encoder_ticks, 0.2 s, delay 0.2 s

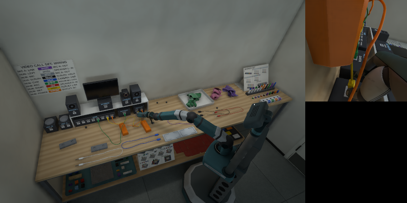R joints -13 62 60 -20 -62, 903 175 47, 82 -35 -45, 49 84 24, 3, tips 14 33 124, 17 57 125, 7 45 62. Torso joints 475. Base. Camera 18 1036 1282, 48 -59 -66, -76 -65 3
1898,2757,2725,1826,1347,3,14,33,124,17,57,125,7,45,62,475,0,0,2048

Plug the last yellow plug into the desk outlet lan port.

1896,2761,2694,1892,1351,0,17,49,119,18,43,120,7,45,63,475,0,0,2048
